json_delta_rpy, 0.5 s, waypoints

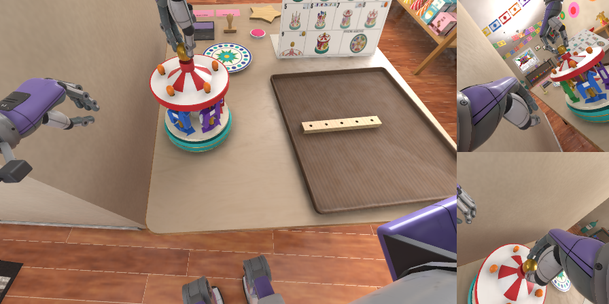R 566 -51 986, 0 0 -100, 93 38 0, 21, tips 13 27 124, 24 63 126, 6 64 125, -11 43 56. L 526 175 908, 43 -24 -87, -76 42 -50, 10, tips 15 -34 125, 21 -60 126, 4 -59 125, -12 -60 122. Base. Head -18 59. Camera 175 -21 1204, 48 -16 -86, -31 -95 0

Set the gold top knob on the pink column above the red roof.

{"right": {"position": {"x": -0.4, "y": 0.8, "z": -0.1}, "rotation": {"roll": 0.2, "pitch": -0.5, "yaw": -43.7}, "grip": 0.07, "thumb": {"thumb_x": 5.1, "thumb_y": 21.9, "thumb_z": -7.0}, "index": {"index_x": -2.3, "index_y": -12.0, "index_z": -3.8}, "middle": {"middle_x": 0.2, "middle_y": -9.3, "middle_z": -3.1}, "ring": {"ring_x": 0.0, "ring_y": 0.0, "ring_z": -0.1}}, "left": {"position": {"x": 0.0, "y": 0.0, "z": 0.2}, "thumb": {"thumb_x": 0.0, "thumb_y": 0.4, "thumb_z": -0.2}, "index": {"index_x": 0.0, "index_y": -0.2, "index_z": 0.0}, "middle": {"middle_x": 0.0, "middle_y": -0.3, "middle_z": 0.0}, "ring": {"ring_x": 0.0, "ring_y": -0.4, "ring_z": 0.0}}}
